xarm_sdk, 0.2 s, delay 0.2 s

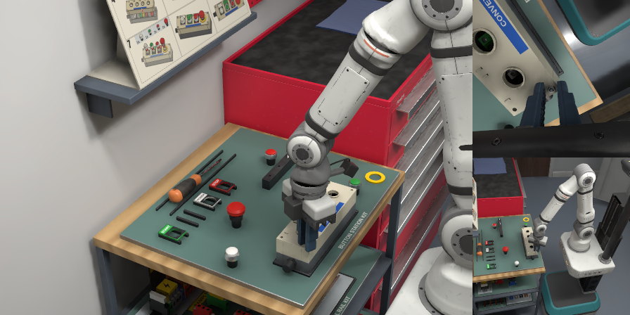R 365 21 888, 1 0 -100, -88 47 -1, 14. Base. Camera -116 1024 1799, 45 -71 -54, -85 -52 -3
arm.set_servo_cartesian([364.6, 21.1, 888.1, -179.5, 0.0, -118.3])
arm.set_gripper_position(105)
base.move(0.0, 0.0, 0.0)

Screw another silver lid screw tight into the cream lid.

arm.set_servo_cartesian([363.8, 20.5, 887.9, -179.5, 0.0, -107.3])
arm.set_gripper_position(0)
